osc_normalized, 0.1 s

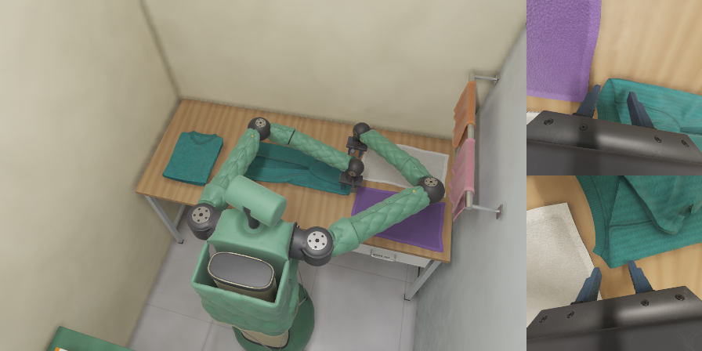R 801 -321 882, 0 8 -100, 0 100 8, 48. L 574 -320 881, 0 8 -100, 1 100 8, 48. Base. Camera -510 -339 2698, 49 22 -84, 27 -96 -10

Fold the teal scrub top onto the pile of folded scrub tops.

[0.002, 0.004, -0.055, 0.000, 0.000, 0.000, 0.18, 0.008, -0.001, -0.058, 0.000, 0.000, 0.000, 0.12, 0.000, 0.000, 0.000]
